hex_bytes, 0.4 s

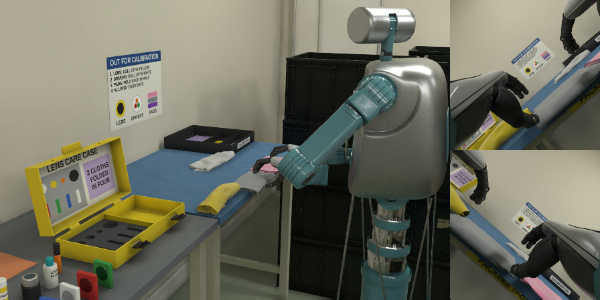R 210 586 1962, -72 67 20, -64 -74 18, 51, tips 15 14 124, 21 80 125, 4 80 126. L 141 587 1803, -64 67 38, 57 74 -34, 51, tips 15 -14 124, 21 -80 125, 4 -80 125. Base. Camera 1462, 0 26 97, 100 -1 0

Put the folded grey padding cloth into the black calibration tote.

81679D7FA7B68007F276C8008008008008008008008008007FE85C7F785481381476D800800800800800800800800800800800800
